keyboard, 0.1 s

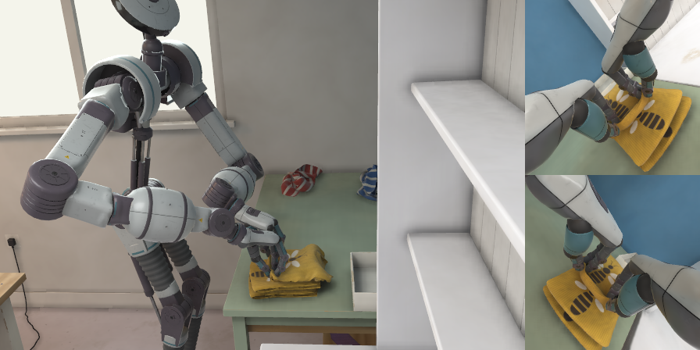R -30 832 1407, 20 98 0, 92 -18 36, 0, tips 22 47 154, 28 67 156, 6 68 155. L -26 829 1513, 30 95 -1, -88 28 39, 0, tips 22 -46 154, 31 -66 156, 5 -63 154. Base. Camera 1685, -2 35 94, 100 7 0

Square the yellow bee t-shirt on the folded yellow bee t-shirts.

R> a4 r2 s1 q1 j1 x1 L> a5 r2 s1
